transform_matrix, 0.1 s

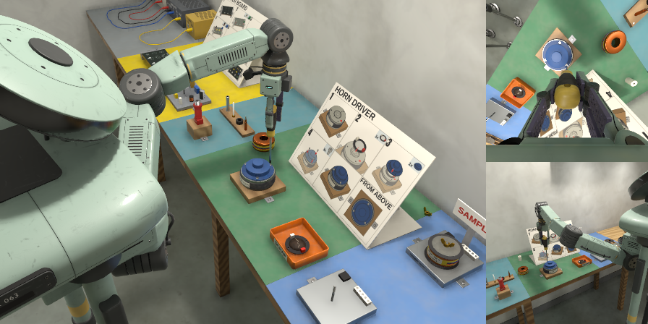R 757 171 235, 0 0 -100, 87 50 0, 31. Base. Camera -5 -594 924, 51 60 -62, 76 -65 0
matrix: -0.502 0.865 -0.001 0.757 0.865 0.502 0.003 0.171 0.003 0.000 -1.000 0.235; gripper: 0.031
base: 0.000 0.000 0.000

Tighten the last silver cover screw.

matrix: -0.520 0.854 0.000 0.757 0.854 0.520 0.004 0.171 0.004 0.002 -1.000 0.235; gripper: 0.000
